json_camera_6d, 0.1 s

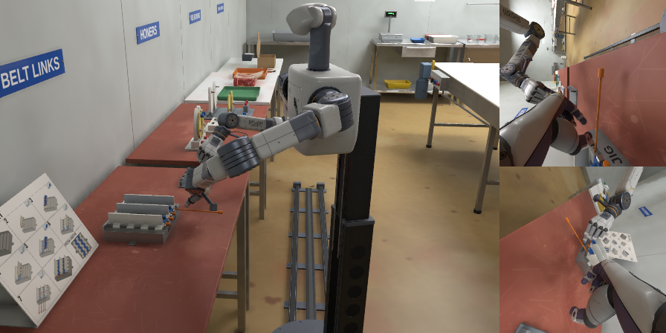R -187 7 1999, -47 79 40, -19 35 -92, 30, tips 15 16 124, 15 78 125, 6 44 74, -10 40 66, -21 39 60. L -220 135 1806, -56 54 62, -56 30 -77, 7, tips 15 -31 124, 15 -62 125, 6 -43 74, -10 -40 66, -21 -39 59. Base. Camera 848, 0 -93 -36
{"right": {"position": [-0.187, 0.007, 1.999], "rotation": [0.864, 0.504, 0.015, -0.190, 0.354, -0.916], "gripper": 0.030, "thumb": [0.015, 0.016, 0.124], "index": [0.015, 0.078, 0.125], "middle": [0.006, 0.044, 0.074], "ring": [-0.010, 0.040, 0.066], "little": [-0.021, 0.039, 0.060]}, "left": {"position": [-0.220, 0.135, 1.806], "rotation": [0.605, 0.784, -0.138, -0.562, 0.298, -0.772], "gripper": 0.007, "thumb": [0.015, -0.031, 0.124], "index": [0.015, -0.062, 0.125], "middle": [0.006, -0.043, 0.074], "ring": [-0.010, -0.040, 0.066], "little": [-0.021, -0.039, 0.059]}, "base": [0.000, 0.000, 0.000]}

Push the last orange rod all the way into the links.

{"right": {"position": [-0.187, 0.007, 1.999], "rotation": [0.864, 0.504, 0.016, -0.191, 0.355, -0.915], "gripper": 0.030, "thumb": [0.015, 0.015, 0.124], "index": [0.015, 0.079, 0.125], "middle": [0.006, 0.044, 0.073], "ring": [-0.010, 0.040, 0.065], "little": [-0.021, 0.039, 0.059]}, "left": {"position": [-0.173, 0.136, 1.804], "rotation": [0.606, 0.784, -0.137, -0.562, 0.299, -0.771], "gripper": 0.005, "thumb": [0.015, -0.032, 0.124], "index": [0.016, -0.058, 0.124], "middle": [0.006, -0.043, 0.073], "ring": [-0.010, -0.040, 0.064], "little": [-0.021, -0.039, 0.058]}, "base": [0.000, 0.000, 0.000]}
